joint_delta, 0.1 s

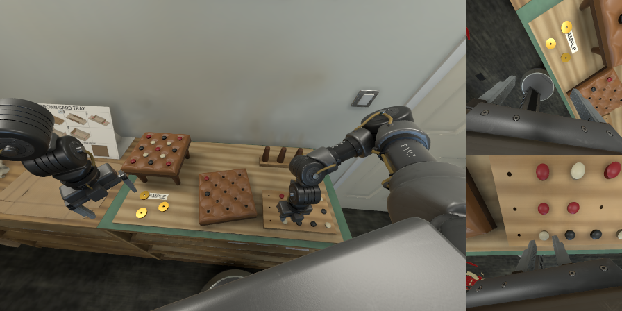R joints 78 47 -124 132 -61 -33 -2, 301 -302 81, 0 0 -100, -15 -99 0, 32. L joints 112 40 -117 125 -70 7 21, 440 271 284, 0 0 -100, 48 -88 0, 110. Torso joints 904. Base. Head -16 49. Camera 125 -21 747, 63 -18 -75, -27 -96 0

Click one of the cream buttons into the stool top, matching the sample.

R464498504462527486459500 L500499500500500500500500 B500500500
